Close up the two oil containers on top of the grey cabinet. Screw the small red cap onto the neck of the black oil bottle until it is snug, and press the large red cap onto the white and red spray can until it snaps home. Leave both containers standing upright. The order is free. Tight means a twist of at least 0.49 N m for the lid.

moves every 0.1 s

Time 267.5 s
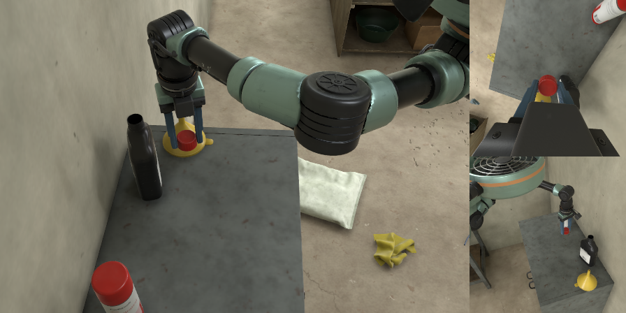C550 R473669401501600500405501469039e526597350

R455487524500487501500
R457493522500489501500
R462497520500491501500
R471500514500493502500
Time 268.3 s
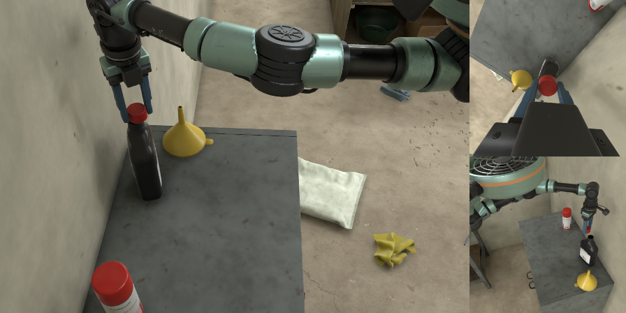C550 R449664414500600500414500449039e515601377

hold
hold
R497503505500503500500
R494505510500507500500
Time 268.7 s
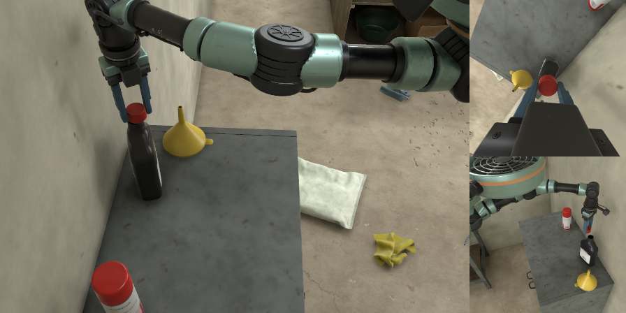C550 R449665415500600500413500451039e515601379

R493508512500509500500
R493510511500508501500
R495510508500505501500
R497510504500503500500
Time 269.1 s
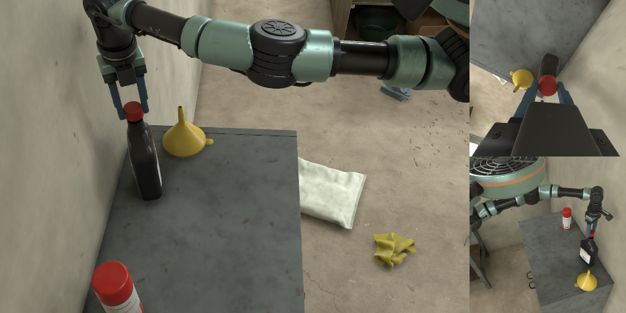C550 R446669419500600500408500461039e513605386

R499509501
R500508500
R500508500
R500510500
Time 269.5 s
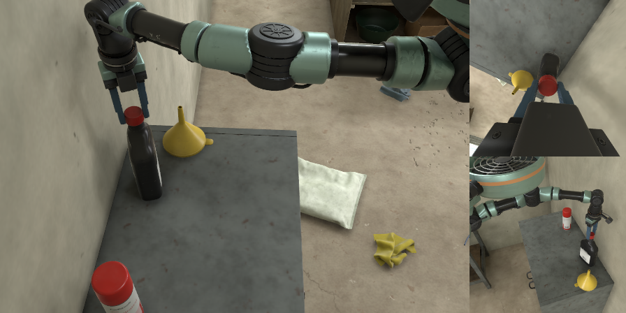C550 R446672420500600500407500462039e513606387

R500513500
R500517500
R500517500
hold
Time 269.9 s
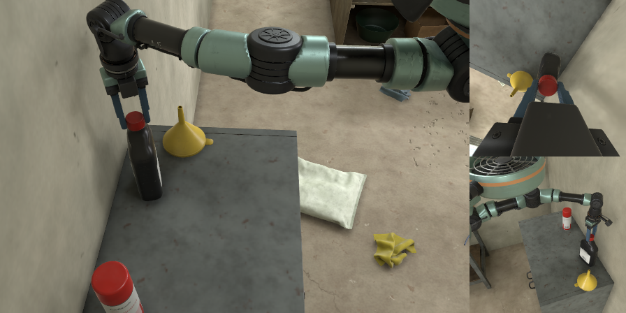C550 R446676420501600500407501462039e513608387

hold
R499504500500524500500
R499504500500548500500
R500504500500557500500
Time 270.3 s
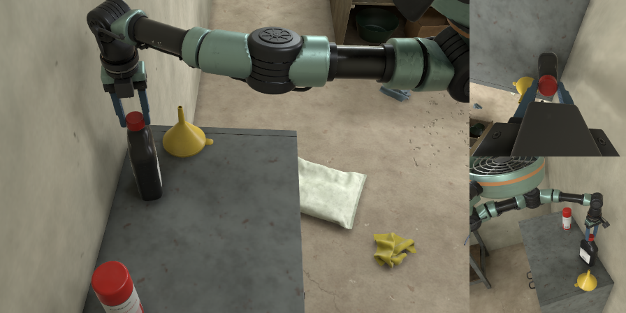C550 R446676420500600500400500496039e513609387

R499504499500558500500
R499504499500558500500
R499504500500558500500
R499504500500558500500
